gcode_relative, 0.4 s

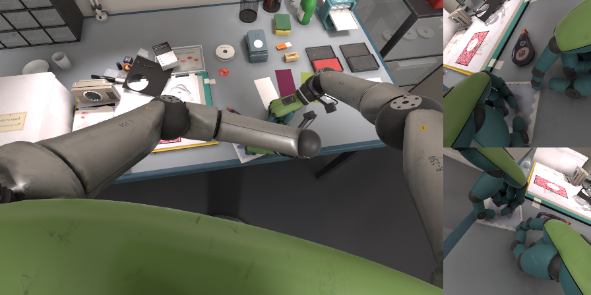R 508 -80 -13, -34 6 -94, -31 93 17, 0, tips 32 78 94, 29 110 121, 6 40 64, -10 38 59, -22 37 55. L 423 -31 -7, 1 3 -100, -31 -95 -3, 4, tips 17 -33 106, 18 -62 108, 6 -43 74, -10 -40 66, -22 -39 59. Camera 107 14 681, 39 9 -92, 23 -97 0

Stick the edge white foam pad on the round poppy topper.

T2 G91 G1 X0.1 Y-0.7 Z-3.4 A0.0 B0.0 C0.0 S4.0
